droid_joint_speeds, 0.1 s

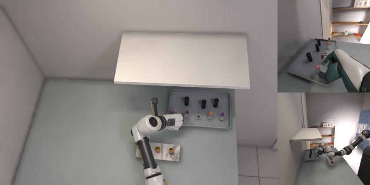R joints 45 22 64 -32 -86 124, 588 -570 61, 52 -35 -78, -56 -83 0, 13, tips 15 27 124, 15 66 126, 6 43 74, -10 40 66, -21 39 60. Torso joints 241. Base. Camera -42 -217 1438, 51 -15 -85, -43 -90 -10

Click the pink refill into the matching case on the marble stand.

[0.14, -0.02, -0.42, -0.06, 0.26, 0.13, 0.89, 0.000, 0.000, 0.000, 0.000, 0.000, 0.000, 0.000, 0.000, 0.000, 0.000, 0.000, 0.000, 0.000, 0.000, 0.000, 0.000, 0.000, 0.000, 0.00]
